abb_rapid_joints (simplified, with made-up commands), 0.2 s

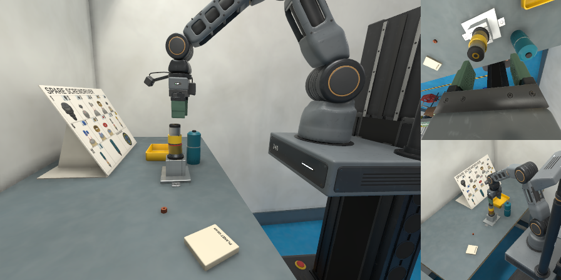R joints 12 24 106 0 50 -7, 491 -92 200, -1 0 -100, -9 -100 0, 70. Torso joints 504. Base. Camera 469 522 259, -12 -97 -23, -99 12 4
MoveAbsJ [12.1,24.4,105.9,0.0,50.1,-6.9], v10, fine, tool0;
g_MoveTo 69.9;
Set_torso [504.4];
Set_base [0.0,0.0,0.0];

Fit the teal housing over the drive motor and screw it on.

MoveAbsJ [18.2,23.8,108.7,-0.1,47.9,-12.8], v300, fine, tool0;
g_MoveTo 69.8;
